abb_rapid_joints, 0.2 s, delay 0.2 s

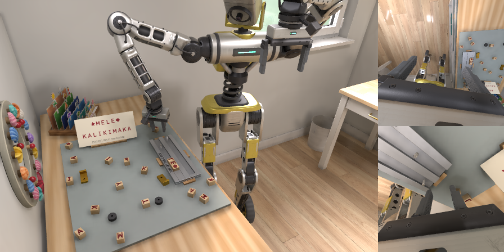R joints 2 115 -65 138 -103 39 54, 101 -378 74, -25 9 -96, -35 -94 0, 41. L joints 136 0 -113 59 -40 98 -127, 442 -14 475, 0 0 -100, 0 -100 0, 110. Torso joints 485. Base. Camera 1157 -405 766, -83 13 -54, 15 99 0
T_ROB_R: MoveAbsJ [2.1,114.5,-64.5,137.8,-103.1,39.1,53.8], vmax, fine, tool0;
T_ROB_R: g_MoveTo 41.1;
T_ROB_L: MoveAbsJ [136.5,0.1,-113.3,59.3,-39.7,97.8,-127.2], vmax, fine, tool0;
T_ROB_L: g_MoveTo 110.0;
Set_torso [485.0];
Set_base [0.0,0.0,0.0];

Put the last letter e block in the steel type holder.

T_ROB_R: MoveAbsJ [0.1,119.1,-80.8,136.0,-101.7,22.2,54.0], vmax, fine, tool0;
T_ROB_R: g_MoveTo 41.6;
